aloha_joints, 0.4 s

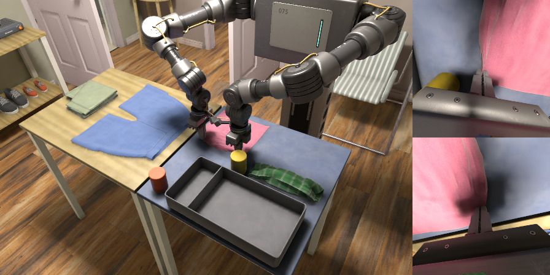R joints 86 36 -121 114 -60 -16 77, 421 -258 14, 1 0 -100, 100 -3 1, 2. L joints 84 -15 -117 80 -64 -2 94, 427 -76 13, 0 0 -100, -100 4 0, 2. Torso joints 768. Camera 1206 373 913, -59 -46 -67, -56 82 -7
[1.463, -0.265, -2.038, 1.395, -1.122, -0.029, 1.643, 0.02, 1.504, 0.625, -2.114, 1.996, -1.044, -0.285, 1.345, 0.02, 0.768]

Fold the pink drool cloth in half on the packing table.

[1.559, -0.233, -1.944, 1.491, -1.200, 0.014, 1.718, 0.00, 1.626, 0.642, -2.070, 2.083, -1.139, -0.188, 1.401, 0.00, 0.768]
